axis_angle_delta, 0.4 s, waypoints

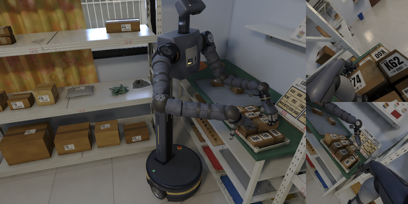R 559 -195 246, 3 13 -99, 23 96 14, 96, tips 15 -12 123, 21 106 124, 4 106 125, -13 107 122, -28 104 102. L 592 190 109, 0 0 -100, -84 54 0, 68, tips 15 -4 125, 21 -87 125, 4 -88 125, -12 -88 122, -27 -85 109. Base. Camera 806 -1077 940, -60 61 -52, 73 68 -4

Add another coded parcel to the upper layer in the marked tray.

right position: 0.0 0.0 0.0; thumb: 0.0 0.0 0.0; index: 0.0 0.0 0.0; ring: 0.0 0.0 0.0; little: 0.0 0.0 0.0
left position: 0.0 0.0 -0.6; rotation: 0.07 -0.94 0.33 0.1; gripper: 7.0; thumb: 0.0 0.2 0.0; index: 0.0 -0.2 0.0; middle: 0.0 -0.2 0.0; ring: 0.0 -0.2 0.0; little: 0.0 0.0 0.0
